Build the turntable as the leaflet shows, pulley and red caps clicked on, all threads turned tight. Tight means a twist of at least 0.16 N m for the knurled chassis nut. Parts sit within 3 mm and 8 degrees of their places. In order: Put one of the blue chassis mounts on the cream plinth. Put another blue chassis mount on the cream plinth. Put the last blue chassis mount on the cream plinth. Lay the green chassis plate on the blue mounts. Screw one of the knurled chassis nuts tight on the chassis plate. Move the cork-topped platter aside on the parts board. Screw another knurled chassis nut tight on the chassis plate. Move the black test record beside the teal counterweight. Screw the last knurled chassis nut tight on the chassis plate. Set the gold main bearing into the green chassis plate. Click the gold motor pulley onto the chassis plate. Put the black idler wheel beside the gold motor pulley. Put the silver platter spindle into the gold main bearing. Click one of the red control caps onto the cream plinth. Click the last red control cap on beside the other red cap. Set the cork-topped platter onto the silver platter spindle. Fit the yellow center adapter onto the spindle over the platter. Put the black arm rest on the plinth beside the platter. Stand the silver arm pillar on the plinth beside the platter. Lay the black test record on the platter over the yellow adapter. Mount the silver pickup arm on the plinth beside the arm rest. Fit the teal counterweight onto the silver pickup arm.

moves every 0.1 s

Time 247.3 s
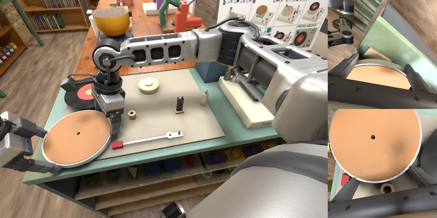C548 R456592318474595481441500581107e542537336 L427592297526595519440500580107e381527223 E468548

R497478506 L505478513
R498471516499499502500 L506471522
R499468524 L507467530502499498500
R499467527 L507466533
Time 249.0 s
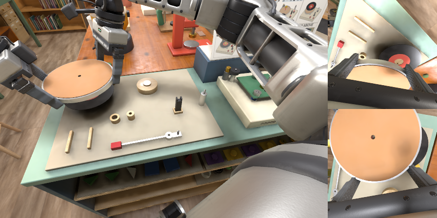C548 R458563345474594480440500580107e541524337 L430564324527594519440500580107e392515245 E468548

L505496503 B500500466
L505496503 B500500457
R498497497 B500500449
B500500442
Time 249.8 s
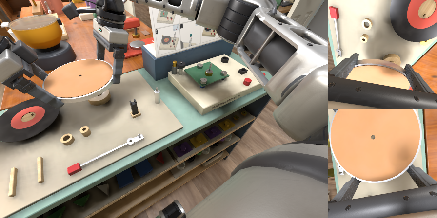C548 R459563346474594480440500580107e542524337 L430564324527594519440500580107e392515245 E468548

B500500421
B500500421
B500500422
B500500424
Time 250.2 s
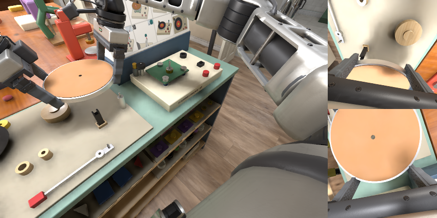C548 R459563345474594480440500580107e542524337 L430563324526594519440500580107e392515245 E468548

B500500427
B500500432
B500500438
B500500444
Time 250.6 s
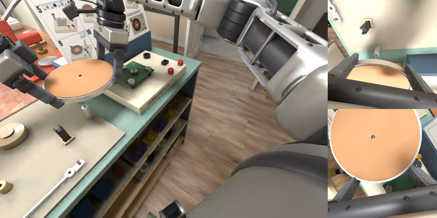C548 R459563345474594480440500580107e541524337 L430563324526595519440500580107e392515245 E468548

B500500452
B500500460
L503497502 B500500470
R495497495 B500500479
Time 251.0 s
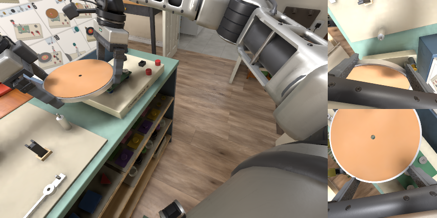C548 R459563345474594480440500580107e541524337 L430563324526595519440500580107e392515245 E468548

B500500489
R495497495 L503496501
hold
hold
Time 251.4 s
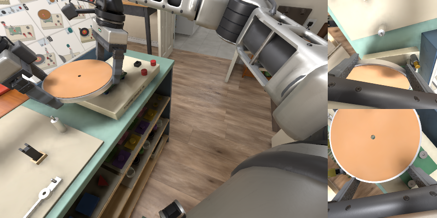C548 R458563345474594480440500580107e541524337 L430563323526594519440500580107e392515245 E468548

hold
R497497501 L505496508
R498497508 L506497514
R500497518 L508497524
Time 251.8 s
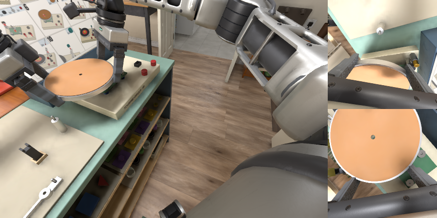C548 R459563348474594480440500580107e541524337 L430563326527594519440500580107e393515247 E468548

R501497527 L509497533
R502497534 L510496540
R502497537 L510497543
R502497535 L510497542
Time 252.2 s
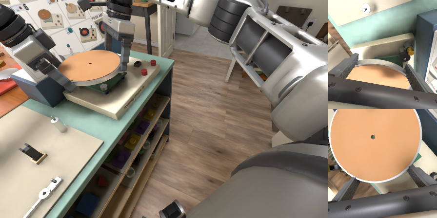C548 R461563363474594480440500580106e536524336 L433563341527594519440501580107e405517260 E468548

R501498530 L509498537
R499501517 L507501524
R498505505 L506505511
hold
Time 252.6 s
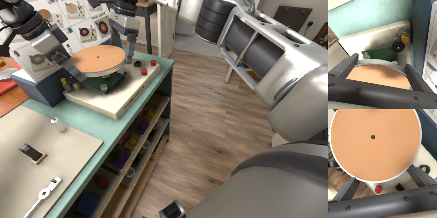C548 R462565373474594480440500580106e529523335 L434565351527594519440501580107e417519268 E468548

R496499497 L504499503
hold
hold
R497501496 L505500502
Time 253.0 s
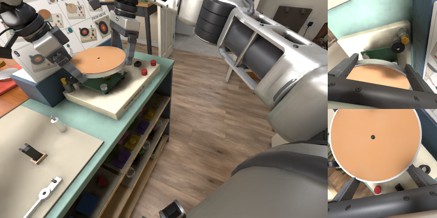C548 R462566373473594480440500580106e529524335 L434566351527594519440501580107e417520269 E468548

R498505496 L506504502
R498509496 L506508502
R498510496 L506510502
R497508496 L505508502
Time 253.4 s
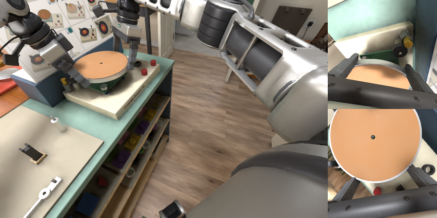C548 R463571373474594480440500580106e531526335 L435571351527594519440501580107e417522268 E468548

R497505496 L505505502
L504501502
hold
R496497496
hold
R496498496 L504497502
